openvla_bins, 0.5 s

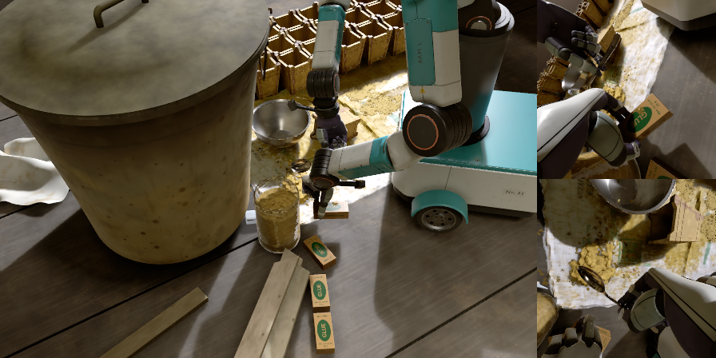R 162 -46 1524, 6 100 -6, 24 4 97, 0, tips 15 41 121, 23 54 121, 6 55 122, -8 29 64, -17 31 56. L 137 76 1482, -8 83 56, -2 56 -83, 36, tips 15 -19 122, 24 -71 123, 6 -71 122, -8 -28 65, -16 -31 57. Camera 1204, -4 -69 -72

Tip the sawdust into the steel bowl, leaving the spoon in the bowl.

130 157 159 156 111 130 0 128 128 128 128 128 128 128 128 128 128 128 128 128 128 128 67 106 166 95 138 142 60 128 128 128 128 128 128 128 128 128 128 128 128 128 128 128
